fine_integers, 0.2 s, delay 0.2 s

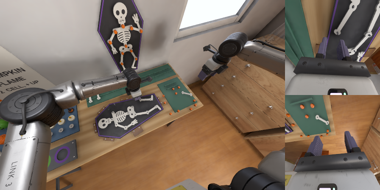R 446 -477 178, 0 0 -100, 10 -100 0, 64. L 508 -79 64, -1 -9 -100, -100 -1 1, 31. Camera 222 -22 584, 46 -16 -87, -32 -95 0
44558,-47684,17849,-31369,-1515,22,6417,50815,-7933,6394,21900,-21573,860,3100

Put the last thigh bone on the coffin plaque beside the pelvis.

44560,-47644,17852,-31372,-1516,23,6417,55825,4690,6398,28185,-12861,1030,4379
